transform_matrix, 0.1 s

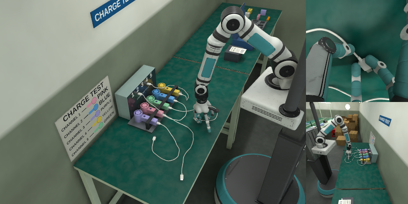R 378 198 17, -8 -5 -100, 82 56 -9, 27, tips 0 -20 144, 102 -33 138, 14 17 145, -15 17 145, -102 -33 138. Base. Camera -248 1257 1218, 53 -54 -65, -75 -65 -7
matrix: -0.566 0.821 -0.076 0.378 0.825 0.563 -0.053 0.198 -0.001 -0.093 -0.996 0.017; gripper: 0.027; thumb: 0.000 -0.020 0.144; index: 0.102 -0.033 0.138; middle: 0.014 0.017 0.145; ring: -0.015 0.017 0.145; little: -0.102 -0.033 0.138
base: 0.000 0.000 0.000

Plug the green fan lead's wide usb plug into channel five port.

matrix: -0.566 0.821 -0.077 0.378 0.824 0.564 -0.054 0.198 -0.001 -0.094 -0.996 0.023; gripper: 0.024; index: 0.098 -0.032 0.141; middle: 0.012 0.016 0.144; ring: -0.012 0.016 0.144
